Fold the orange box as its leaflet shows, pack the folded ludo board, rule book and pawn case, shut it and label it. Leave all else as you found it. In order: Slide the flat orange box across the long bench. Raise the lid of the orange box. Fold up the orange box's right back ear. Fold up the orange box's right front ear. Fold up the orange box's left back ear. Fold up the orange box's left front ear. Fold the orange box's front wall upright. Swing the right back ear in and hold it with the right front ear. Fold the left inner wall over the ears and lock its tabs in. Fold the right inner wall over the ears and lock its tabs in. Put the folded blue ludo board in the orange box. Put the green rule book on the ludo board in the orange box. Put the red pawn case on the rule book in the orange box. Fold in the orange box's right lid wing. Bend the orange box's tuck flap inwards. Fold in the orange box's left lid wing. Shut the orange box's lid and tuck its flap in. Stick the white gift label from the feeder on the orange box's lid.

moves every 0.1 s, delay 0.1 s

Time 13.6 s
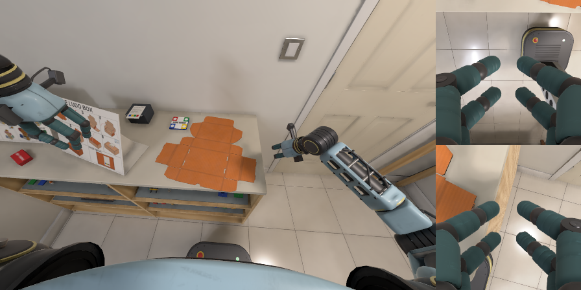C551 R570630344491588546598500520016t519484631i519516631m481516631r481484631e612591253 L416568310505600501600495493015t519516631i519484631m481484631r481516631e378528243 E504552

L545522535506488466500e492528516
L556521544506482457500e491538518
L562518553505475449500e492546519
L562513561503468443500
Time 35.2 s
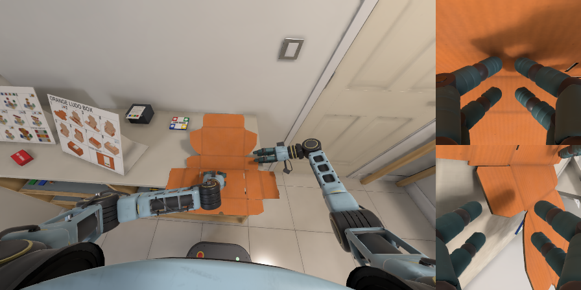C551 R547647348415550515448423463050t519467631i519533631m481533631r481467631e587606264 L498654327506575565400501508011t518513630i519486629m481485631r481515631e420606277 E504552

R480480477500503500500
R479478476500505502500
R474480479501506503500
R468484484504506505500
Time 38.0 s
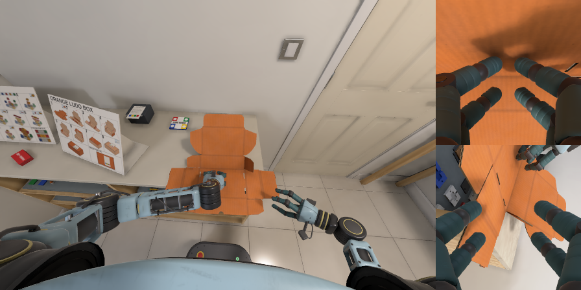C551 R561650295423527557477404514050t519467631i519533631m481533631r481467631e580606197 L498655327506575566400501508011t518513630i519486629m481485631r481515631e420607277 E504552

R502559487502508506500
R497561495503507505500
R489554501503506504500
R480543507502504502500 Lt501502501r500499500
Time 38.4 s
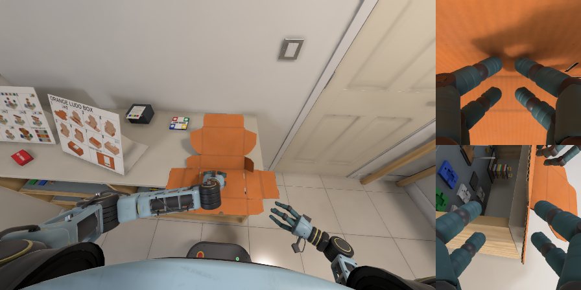C551 R561670292426518565486402512050t519467631i519533631m481533631r481467631e573612204 L498655327506575566400501508011t518514630i519487629m481485631r481515631e420607277 E504552

R471527514 Lm500501500
R465513519500501500500
R463500521
R467490519
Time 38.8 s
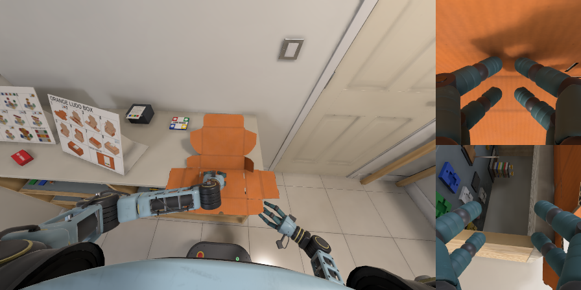C551 R550676297428517567488401511050t519467631i519533631m481533631r481467631e567616210 L498655327506575565400501508011t518513630i519486629m481486631r481514631e420607277 E504552

R477478512499500499500 Lm500499500
R487467506498500498500e500491478 Lr500501500
R488461502498500498500
R484460501498500498500i500501499
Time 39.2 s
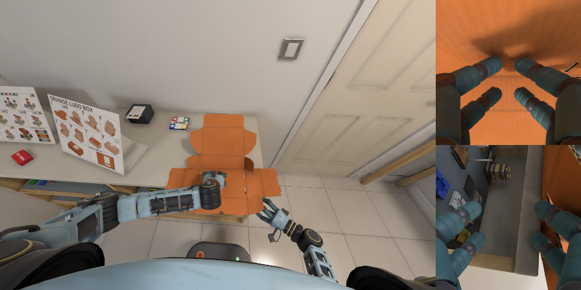C551 R544667301428519566486402513050t519467631i519532631m481531631r481467631e565613204 L498655327506575566400501508011t518513630i519486629m481485631r481515631e420607277 E504552

R474466501m500503501 Lt501503501
R466475502m500504501
R459486502i500506501m500506501
R458496503m500508501 L498507499500500500500t501501500m500501500r500499500
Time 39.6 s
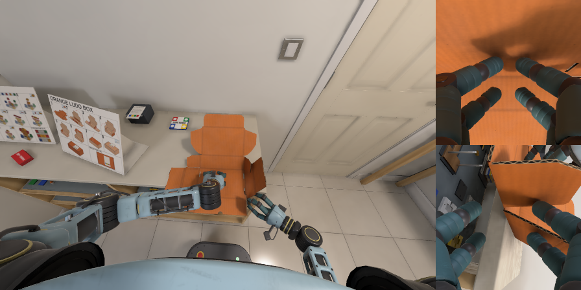C551 R534658301428521566485402514049t519467631i519532630m481528631r481467631e562610198 L498655327506575565400500508011t518514630i519487629m481485631r481515631e420607277 E504552

R469500502i500504501m500509501 Li500499501m500502500r500498500
R485502501i500502500m500509501 Lt501500500
R506501499 Lt501499500i500501501m500503499r500497499
R524501497499498499500
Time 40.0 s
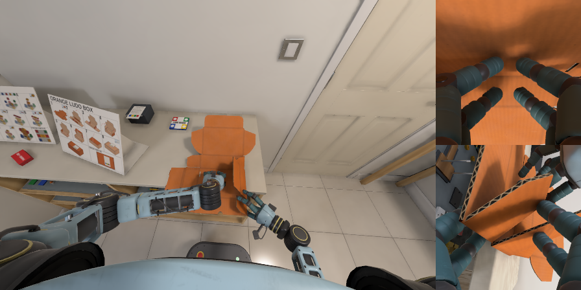C551 R528657301428520567485402514053t519467631i519536631m481536631r481467631e559610198 L498655327506575566400501509011t518515630i519488629m481487630r481513630e420607277 E504552

R534505493498495498500i500499500m500501500
R536510488498492496500i500498500 Lt501500500i500500501m500499500r500500499
R533513480497490496500i500497500m500497500 Li500499501r500501500
R528513474497490496500m500496500 Lt501501501r500502501
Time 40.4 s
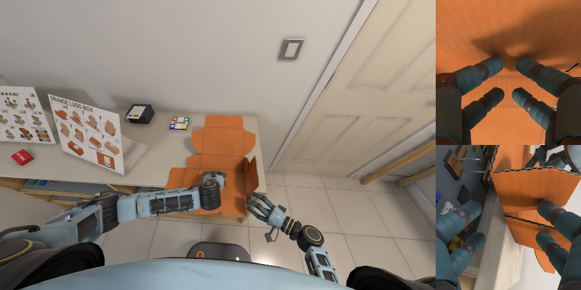C551 R540660297424524560481403515052t519467631i519535631m481538631r481467631e568610198 L498655327506575566400501509011t518515630i519488629m481487630r481512629e420607277 E504552

R518510479497493497500m500496500 Lt501500501r500501501
R508505488499496498500 Lt501499500i500500501m500501500r500499500
Lt501500500r500499500
Li500499501m500500501
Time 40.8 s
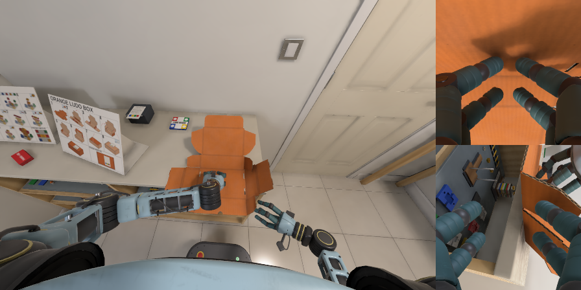C551 R545662291421527555478404516051t519467631i519533631m481534631r481467631e572609198 L498655327506575566400501508010t518514630i519488629m481487630r481513630e420607277 E504552

Lt501501500r500501500
Li500498501m500498500
Lr500502500
Lt501501501
R500501501 Lt501500501i500500501m500501500r500499500
Lt501498500i500503500m500504499r500496499
hold
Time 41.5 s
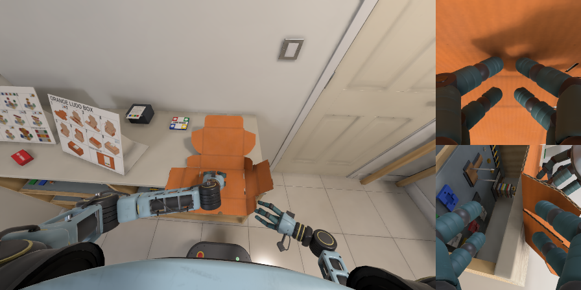C551 R545663291421527555477404515051t519467631i519533631m481534631r481467631e572609198 L498655327506575566400501508010t518514630i519487629m481486630r481513630e420607277 E504552

Lt501499500i500501500m500502499r500498499
Lt501500500m500499500r500501500
Li500499501m500498501r500502501
Lt501501500r500503501
R504490500497499496500t500490500i500510500m500509500r500490500 Lt501502501i500497501m500496501r500504501
R511473498494497490500 Lt501509501i500490502m500490501r500510501
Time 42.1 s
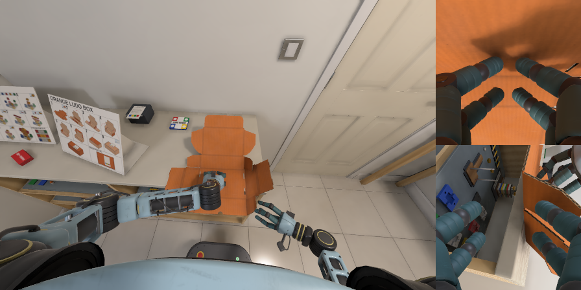C551 R545663291421528555477404516051t519466631i519534631m481534631r481467631e572609197 L498655327506575566400501508011t518514630i519488629m481487630r481513630e420607277 E504552

R513459497491495485500i500508500 Lt501516501i500482502m500483501r500517501
R507453499490493483500 Lt501519501i500480502m500483500r500517500
R498454501489493482500 L494498501t501519501i500477502m500488500r500512500
R492457503489492481500 L487483505499501499500t501516501i500478502
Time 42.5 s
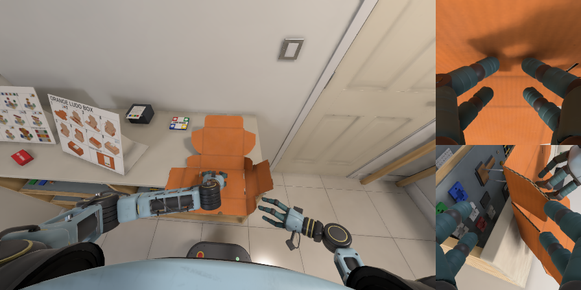C551 R548650291424547546460412524070t519457631i519542631m481542632r481457631e584601193 L498655327506575566400501508029t518525630i519480629m481471631r481529631e419606277 E504552

R485463506490491481500 L476473512498502497500t501512501i500481501
R478470508492491481500 L463472518498503495500t500501500i500495500e458474502
R473477511494491480500 L453479523497505493500t500496500i500503500
R470481513495491480500 L448485526496506491500t500495500i500506500
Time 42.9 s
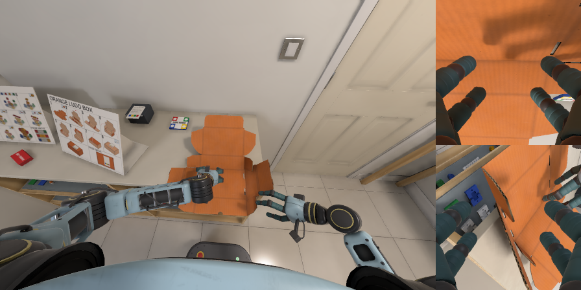C551 R543638292434568532438427528070t519457631i519543631m481543631r481457631e595601202 L489647331510576564401504511060t519538631i519461631m481467631r481533631e407599277 E504552

R469484515495491479500 L447488527494507488500t500497500
R469486517495491479500e497525574 L449491526493509486500
R471489519495491479500 L454493524492510484500
R472491522495491479500 L461496521492510483500
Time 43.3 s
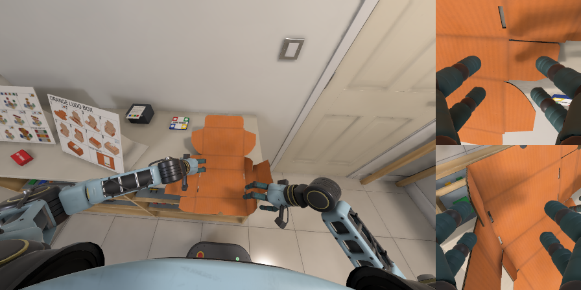C551 R533634297450584520419447524070t519457631i519543631m481543631r481457631e596609226 L472644340527578556404519520051t519534631i519466631m481467631r481533631e390585272 E504552

R474494526495491479500 L469498518492510482500
R476498529494491480500 L476500516492510482500
R479504535494491480500e474491577 L483502516493510482500
R484511540495490479500e480479575 L488504515493510483500
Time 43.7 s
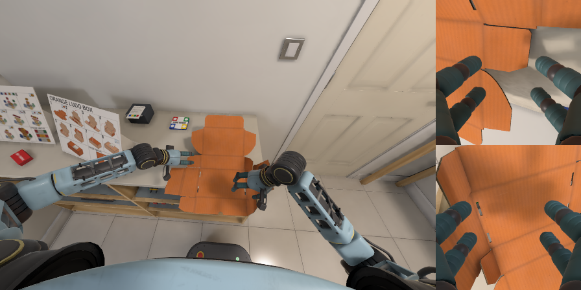C551 R525633306471595509406470518070t519457631i519543631m481543631r481457631e587611253 L463643346549576543413540528051t519534631i519466631m481467631r481533631e385576271 E504552

R490518547496491480500e479475567 L494506515493510483500
R494525552496492482500 L499507514492510483500
R496532547497494486500 L504509513492511482500
R497540535498496491500 L507511514493511482500
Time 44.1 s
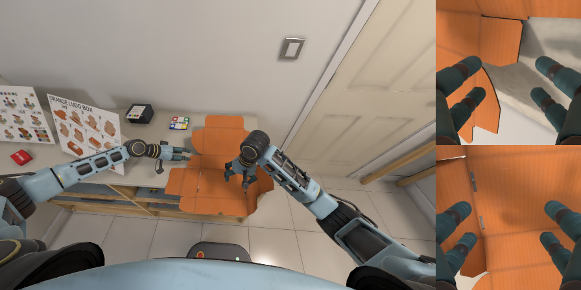C551 R522640322494600501401494509070t519457631i519543631m481543631r481457631e578604273 L460646351567568529426559533051t519534631i519466631m481467631r481533631e389581274 E504552

R498544520 L508510511494509485500
R499543508 L507505506497505490500
R500536502501499501500 L504502501499502496500
R500528498
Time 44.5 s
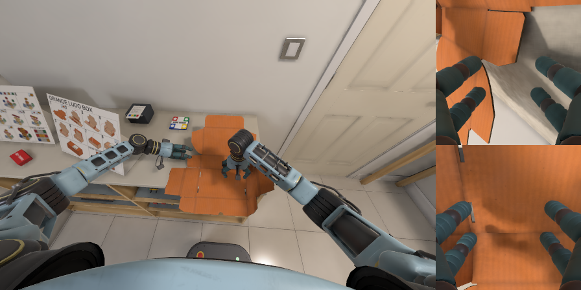C552 R521654329501600499400501506070t519457631i519543631m481543631r481457631e574604274 L463649354580557518440572535051t519534631i519466631m481467631r481533631e396587277 E504552

R500518498
R501511498m500501500
hold
hold
